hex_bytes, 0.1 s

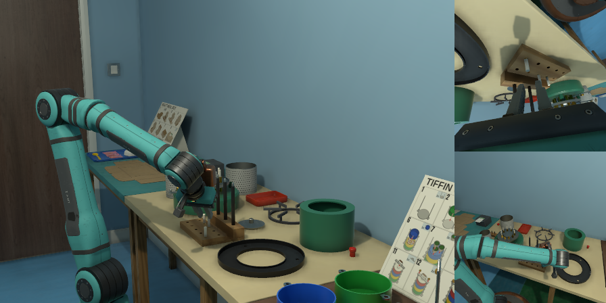R -77 516 1595, 21 76 61, -94 0 33, 22. Camera 614, 0 20 98, 100 2 0

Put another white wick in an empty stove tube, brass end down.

800800800800800800CD2
